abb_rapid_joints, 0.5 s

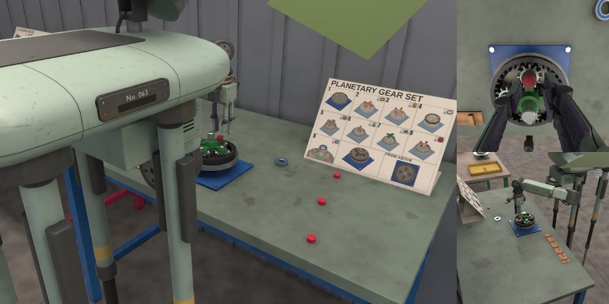R joints -87 111 69 123 61 96 -41, 567 117 135, 0 0 -100, -1 -100 0, 32. Torso joints 620. Base. Camera -328 -575 600, 72 54 -44, 60 -80 1
MoveAbsJ [-86.6,110.6,68.5,122.5,61.1,95.5,-40.8], vmax, fine, tool0;
g_MoveTo 32.3;
Set_torso [620.4];
Set_base [0.0,0.0,0.0];

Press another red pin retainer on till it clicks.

MoveAbsJ [-70.5,111.6,67.3,126.1,59.2,94.4,-56.1], vmax, fine, tool0;
g_MoveTo 33.3;
Set_base [-0.2,0.1,0.0];
